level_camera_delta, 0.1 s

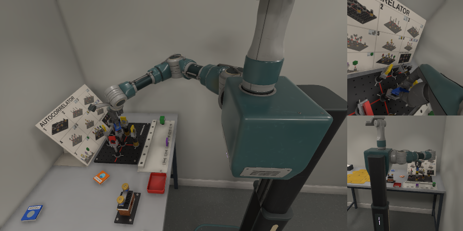R -322 534 722, 2 100 0, -55 1 83, 3, tips 14 35 125, 24 52 126, 6 56 125, -10 43 56, -22 42 51. Base. Camera 698, -3 57 82, 100 5 0

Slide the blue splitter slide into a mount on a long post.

R499501501500507499497t506516495i499496498m499494497r500500500l501500500 B500500500
